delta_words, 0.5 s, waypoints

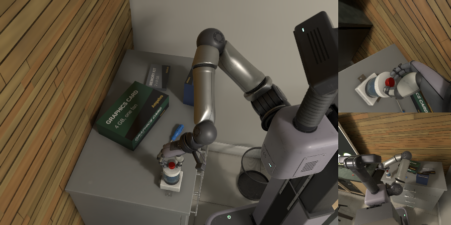R 12 930 557, 1 100 0, -99 1 13, 28, tips 13 19 104, 20 60 105, 5 59 105, -8 34 55. Base. Camera 1048, 0 76 65, 100 -1 0

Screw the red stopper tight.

R up 1 ccw 65 tipleft 1 close 1t500501500i500500500m500499500r500500500 B500500500
